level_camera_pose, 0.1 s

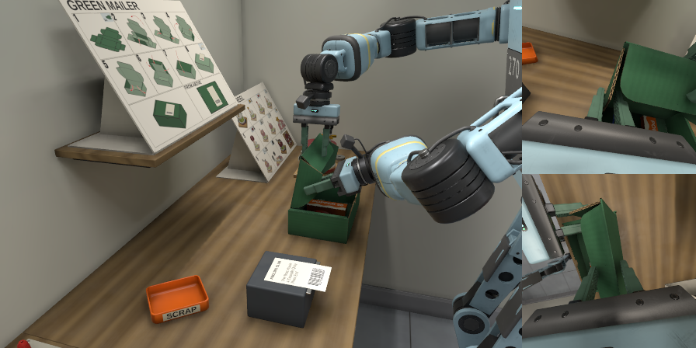R 134 339 989, -4 99 -11, -95 0 32, 40. L 115 402 895, -85 44 29, 32 0 95, 18. Base. Camera 1286, -1 38 93, 100 2 0
R533585497496599489405500532040 L529601474415544529532500595018 B500500500

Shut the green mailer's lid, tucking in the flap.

R533585498496599490405500532040 L529601474415544529532499595024
